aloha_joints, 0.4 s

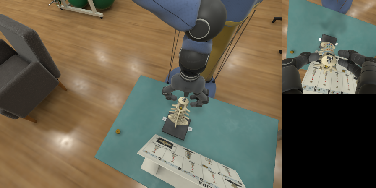R joints 106 7 -108 108 -69 10 77, 630 140 287, 0 2 -100, -38 92 2, 51, tips 0 -38 161, 15 34 161, -15 38 164. Torso joints 752. Base. Camera 927 216 871, -34 -36 -87, -57 81 -11
[1.852, 0.130, -1.886, 1.883, -1.206, 0.177, 1.348, 0.33, 0.000, -0.038, 0.161, 0.015, 0.034, 0.161, -0.015, 0.038, 0.164, 0.752, 0.000, 0.000, 0.000]

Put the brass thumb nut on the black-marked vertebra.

[1.891, 0.156, -1.851, 2.019, -1.214, 0.183, 1.459, 0.33, 0.000, -0.038, 0.161, 0.015, 0.036, 0.163, -0.015, 0.036, 0.163, 0.751, 0.000, 0.000, 0.000]
